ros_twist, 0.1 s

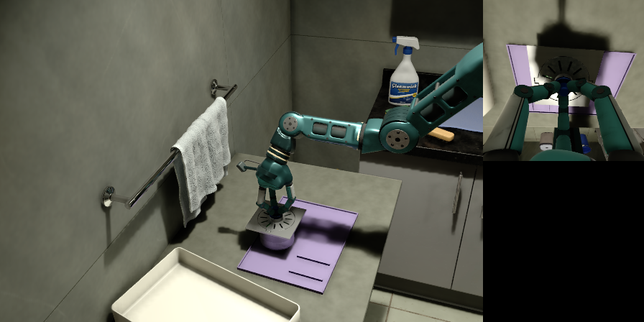R 575 149 118, 0 0 -100, -34 -94 0, 13, tips 0 -15 151, 13 8 152, -13 7 152. Camera -1 1139 1051, 47 -69 -56, -85 -52 -7

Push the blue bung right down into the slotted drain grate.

twist: {linear: {x: 0.006, y: -0.001, z: -0.024}, angular: {x: 0.00, y: 0.00, z: 0.00}}
gripper: {position: 0.000}
thumb: {thumb_x: 0.000, thumb_y: 0.000, thumb_z: 0.000}
index: {index_x: 0.000, index_y: 0.000, index_z: 0.000}
middle: {middle_x: 0.000, middle_y: 0.000, middle_z: 0.000}
